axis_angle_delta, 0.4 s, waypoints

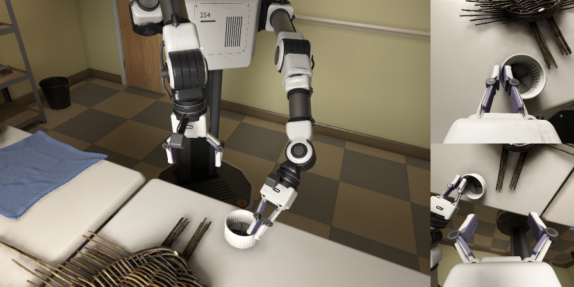R 629 -245 205, 2 8 -100, -49 -87 -8, 96. L 739 -124 47, 34 -66 -67, -89 -46 -1, 7. Camera 1154 -412 628, -77 31 -56, 35 94 4

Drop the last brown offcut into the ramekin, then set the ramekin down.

right position: 0.0 0.0 0.0; rotation: -0.65 0.76 -0.02 0.1; gripper: 9.6
left position: 0.0 0.0 0.0; rotation: -0.61 0.02 -0.79 0.1; gripper: 2.6
